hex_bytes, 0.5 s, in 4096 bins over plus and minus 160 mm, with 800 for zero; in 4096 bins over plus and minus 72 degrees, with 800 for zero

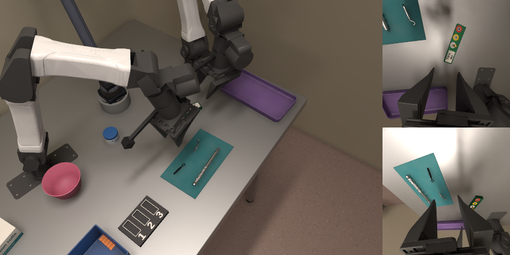R -84 718 496, 24 96 13, -74 10 66, 50. L 4 719 674, -16 99 -3, -59 -7 80, 52. Camera 1604, -3 80 60, 100 4 0

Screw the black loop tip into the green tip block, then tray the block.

8BF6958A07C68637E356B84092F8CB8027EA8A54E8
